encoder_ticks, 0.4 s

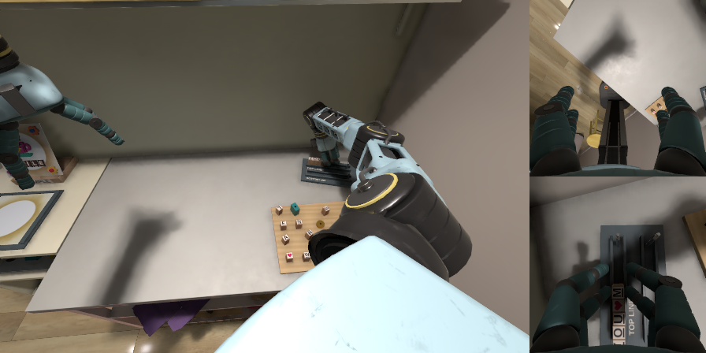R joints 32 65 -37 45 52 -88 -147, 315 -696 861, -40 -25 -88, -53 85 0, 21, tips 19 -19 131, 19 18 131, -19 17 131, -19 -16 131. L joints 122 -4 -106 49 -54 98 -39, 514 -31 1225, 0 0 -100, 0 -100 0, 112, tips 19 66 131, 19 -66 131, -19 -66 131, -19 66 131. Torso joints 763. Base. Camera 107 -60 1460, 44 -48 -76, -74 -68 0
2412,2783,1625,2559,2638,1046,381,21,19,-19,131,19,18,131,-19,17,131,-19,-16,131,3435,2000,840,2603,1429,3164,1603,112,19,66,131,19,-66,131,-19,-66,131,-19,66,131,763,0,0,2048

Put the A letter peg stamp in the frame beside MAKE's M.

2413,2778,1624,2552,2635,1052,380,25,19,-21,131,19,21,131,-19,21,131,-19,-21,131,3434,2000,840,2602,1429,3164,1603,112,19,66,131,19,-66,131,-19,-66,131,-19,66,131,763,0,0,2048
